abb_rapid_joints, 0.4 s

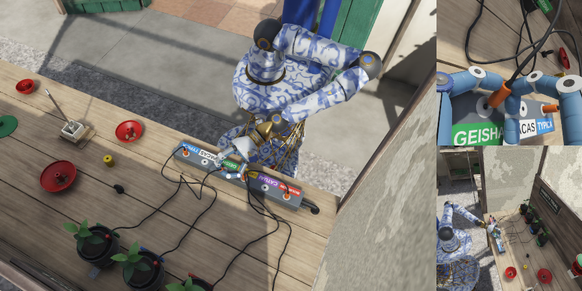R joints -102 86 -68 134 -4 -14 168, 514 121 868, 88 -30 -38, -15 -91 38, 8, tips 0 -17 133, 6 6 132, -6 8 130. Torso joints 503. Base. Camera 903 477 1805, -41 -37 -83, -62 78 -4
MoveAbsJ [-102.2,86.0,-67.9,134.5,-4.5,-14.0,168.1], vmax, fine, tool0;
g_MoveTo 7.9;
Set_thumb [0.0,-16.5,133.0];
Set_index [6.4,6.2,131.7];
Set_middle [-6.4,8.1,130.1];
Set_torso [502.9];
Set_base [0.0,0.0,0.0];

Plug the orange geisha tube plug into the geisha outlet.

MoveAbsJ [-102.5,85.3,-67.9,134.3,-3.3,-13.1,166.2], vmax, fine, tool0;
g_MoveTo 0.0;
Set_thumb [0.0,-7.8,127.4];
Set_index [-3.0,-1.7,124.3];
Set_middle [-1.7,1.6,125.6];
Set_torso [502.0];
